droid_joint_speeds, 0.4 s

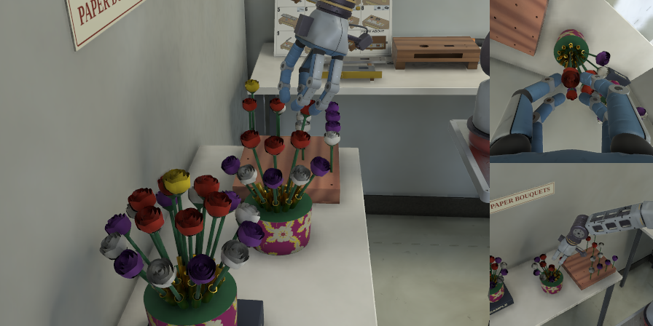R joints -35 9 113 -4 36 -83, 742 301 229, 33 19 -92, -51 86 -1, 24, tips 18 -21 147, 18 20 147, -18 20 146, -18 -18 146. Torso joints 370. Camera 705 1178 575, 14 -87 -47, -99 -13 -5

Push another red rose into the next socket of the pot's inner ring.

[-0.02, 0.05, -0.01, -0.10, -0.03, 0.08, 0.83, 0.000, 0.000, 0.000, 0.000, 0.000, 0.000, 0.000, 0.000, 0.000, 0.000, 0.000, 0.000, 0.000]
